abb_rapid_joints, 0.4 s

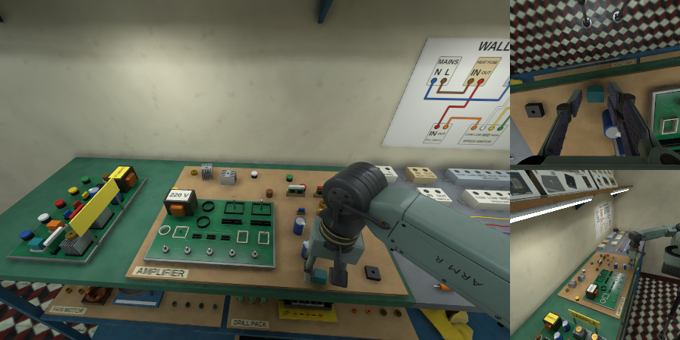R joints 101 104 -71 142 -67 91 -127, 473 -125 48, 0 0 -100, 17 99 0, 43. Torso joints 583. Base. Head 4 38. Camera 242 6 505, 79 5 -62, 7 -100 0
MoveAbsJ [101.5,103.7,-71.1,142.3,-66.8,90.6,-127.1], vmax, fine, tool0;
g_MoveTo 43.4;
Set_torso [582.8];
Set_base [0.0,0.0,0.0];
Set_head [3.9,38.0];

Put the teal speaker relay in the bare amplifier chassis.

MoveAbsJ [101.8,103.3,-71.6,142.9,-67.7,90.1,-127.0], vmax, fine, tool0;
g_MoveTo 17.0;
Set_base [-0.3,0.0,0.0];
